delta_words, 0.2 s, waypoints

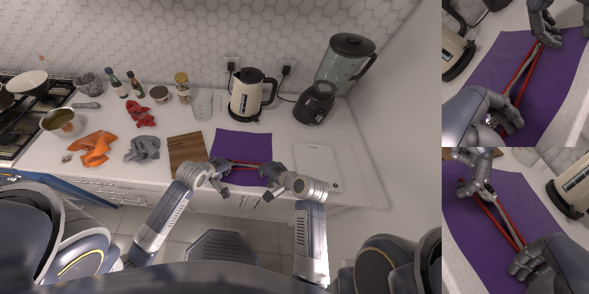R 181 647 255, -1 100 3, -37 -3 93, 31, tips 15 24 124, 21 70 125, 4 70 125, -12 71 122, -28 72 109. L 2 647 271, 1 100 1, -62 2 -78, 27, tips 15 -26 124, 23 -68 125, 6 -68 125, -10 -40 66, -21 -39 60. Base. Head 6 57. Camera 1096, 0 84 54, 100 0 0

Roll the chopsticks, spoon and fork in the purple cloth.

R right 0 tipnear 1 tipright 1t500500501i500500500r499500500l500501500 L right 0 tipaway 0 open 1t500500500i500500500m500501500r500500501l500500501 B500500500
